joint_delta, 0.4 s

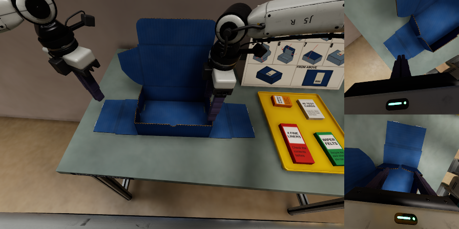R joints 108 24 -118 92 -73 70 -29, 483 -114 88, 1 0 -100, -100 0 -1, 89. L joints 95 52 -93 98 96 -86 19, 482 248 125, 2 -9 -100, -46 -88 7, 2. Torso joints 388. Base. Head 2 54. Camera 141 2 497, 59 2 -81, 3 -100 0

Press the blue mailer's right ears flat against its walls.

R487499494496495489498501 L457515441440443543644498 T498 E500499
